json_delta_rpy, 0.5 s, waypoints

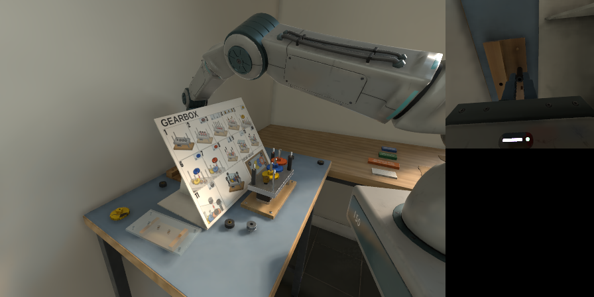R 626 -368 906, 0 1 -100, -94 34 0, 12. Base. Camera 345 320 1231, 24 -90 -37, -97 -25 -1

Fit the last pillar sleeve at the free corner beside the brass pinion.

{"arm": {"position": {"x": 0.3, "y": -0.2, "z": 36.4}, "grip": 0.00}}
